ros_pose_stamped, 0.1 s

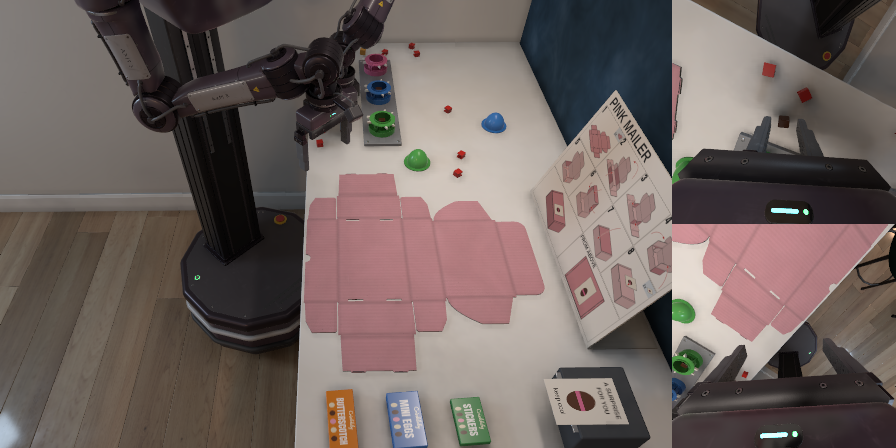R 376 2 984, 0 0 -100, 0 -100 0, 110. L 199 228 842, 0 0 -100, -91 42 0, 36. Base. Camera 981 -566 1698, -47 46 -75, 71 71 -1
right_pose: {position: {x: 0.3756, y: 0.0024, z: 0.9837}, orientation: {x: 1.000, y: 0.000, z: -0.001, w: 0.001}}
right_gripper: {position: 0.1100}
left_pose: {position: {x: 0.1993, y: 0.2283, z: 0.8423}, orientation: {x: 0.540, y: -0.842, z: 0.000, w: 0.001}}
left_gripper: {position: 0.0364}
base: {forward: 0.0000, left: 0.0000, turn_left: 0.000}

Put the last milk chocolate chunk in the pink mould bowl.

right_pose: {position: {x: 0.3757, y: 0.0024, z: 0.9837}, orientation: {x: 1.000, y: 0.000, z: -0.001, w: 0.001}}
left_pose: {position: {x: 0.1993, y: 0.2280, z: 0.8336}, orientation: {x: 0.534, y: -0.845, z: 0.000, w: 0.001}}
base: {forward: 0.0001, left: 0.0000, turn_left: 0.000}
